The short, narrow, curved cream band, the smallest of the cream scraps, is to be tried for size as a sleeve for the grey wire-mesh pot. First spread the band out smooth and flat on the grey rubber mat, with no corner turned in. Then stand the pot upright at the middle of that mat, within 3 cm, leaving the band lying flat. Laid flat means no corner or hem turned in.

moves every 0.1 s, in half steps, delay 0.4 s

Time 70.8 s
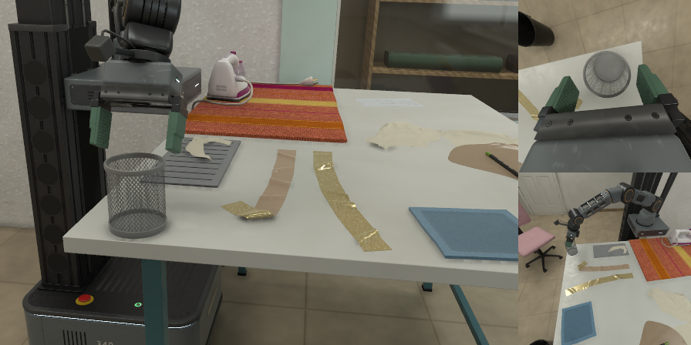C520 R456550415494590457401500516094e440487516

R499516499
hold
hold
hold
R501500499500500500494
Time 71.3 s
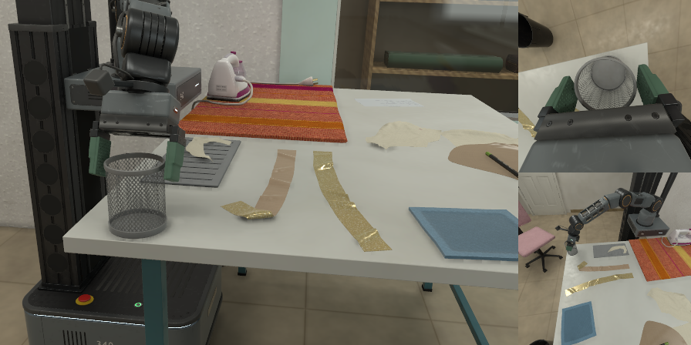C520 R456560414494590457401501516094e440492515

hold
hold
hold
R499500501500500500494
hold
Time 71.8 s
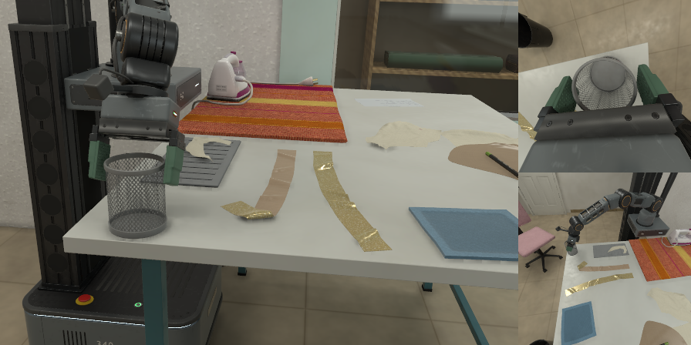C520 R456560414494590457401501516094e440492515

R500498500500500500494
hold
R501500501500500500494
hold
R500500500500500500494
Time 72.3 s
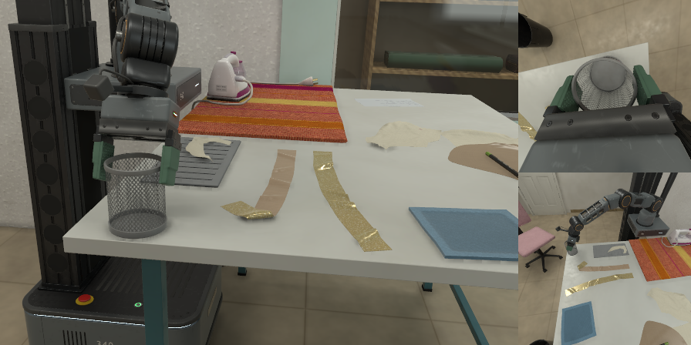C520 R456560414494590457401501516079e440492515

hold
hold
hold
R500482500
R501462501
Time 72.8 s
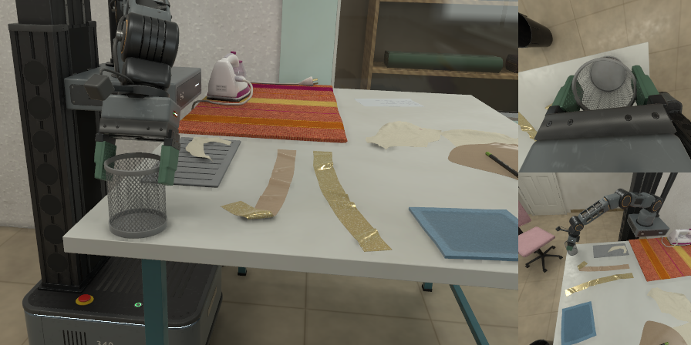C520 R456560414494590457401500516078e440492515

R502444510
R505440524500498500500
R509454554500496503500
R514476583500492503500
R515492599501490501500
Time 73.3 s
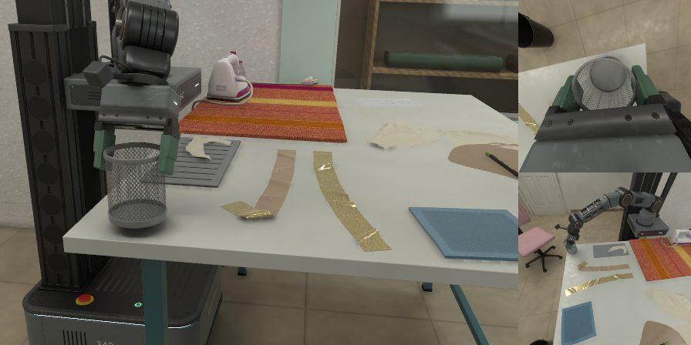C520 R456553415494590457401501516078e440487516

R516498604501492501500
R514500603501492501500
R516500602501490501500
R516502602501490501500
R517502603503490500500
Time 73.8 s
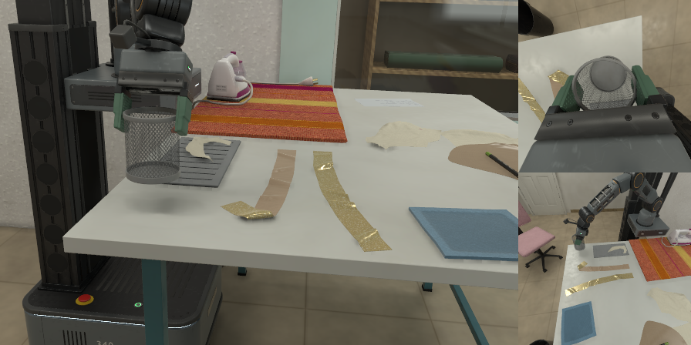C520 R460546436495590456400499509078e440462530

R517500603501490499500
R516500602500490500500
R517502603501490499500
R517502597501492499500
R514508580501492499500
